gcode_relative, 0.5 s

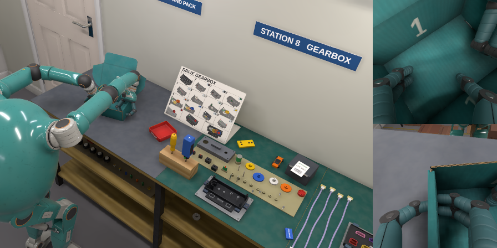R 557 -197 18, -62 -12 -77, -15 99 -3, 5, tips 0 -11 129, 12 10 130, -12 11 129. L 567 -49 22, 40 -17 -90, -48 -87 -5, 84, tips 0 51 146, 12 -50 147, -12 -51 147. Base. Camera -693 -1099 1273, 71 29 -64, 44 -89 9

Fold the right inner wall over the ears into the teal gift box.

T1 G91 G1 X2.9 Y1.1 Z-1.4 A0.8 B-0.7 C0.1 S0.4
T1 M100 (thumb) 0.0 1.0 -0.2
T1 M100 (middle) 0.0 1.2 1.0
T2 G91 G1 X0.0 Y0.0 Z0.0 A0.0 B0.0 C0.0 S81.5
T2 M100 (thumb) 0.0 1.8 0.1
T2 M100 (middle) 0.0 1.2 0.0
M100 (base) -0.2 -0.1 0.0
